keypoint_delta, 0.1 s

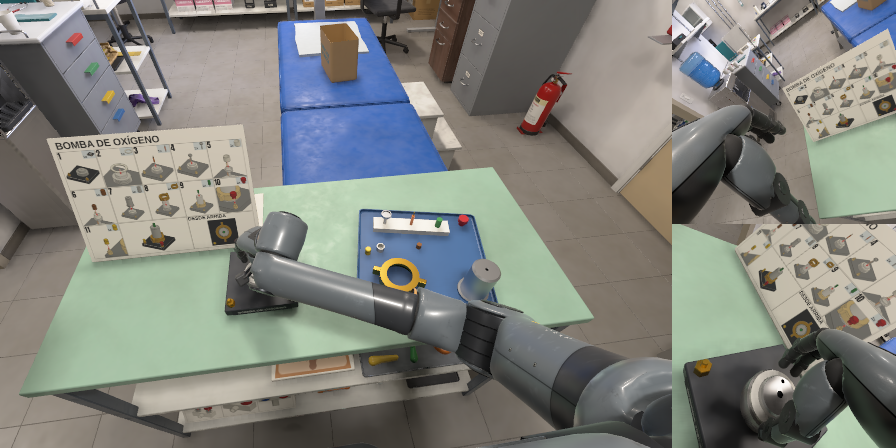R -176 615 385, -1 100 -1, -70 0 72, 67, tips 17 5 124, 27 88 125, 6 88 125, -13 40 67. L -460 223 171, 0 100 -1, 43 -1 -90, 96, tips 17 13 122, 29 -106 123, 6 -107 125, -18 -107 121. Base. Head -8 50. Camera 679, 0 77 64, 100 0 0

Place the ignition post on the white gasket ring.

R504496502497499502503499496t500500500i500500500m500500500r500500500 L500500500 E500500
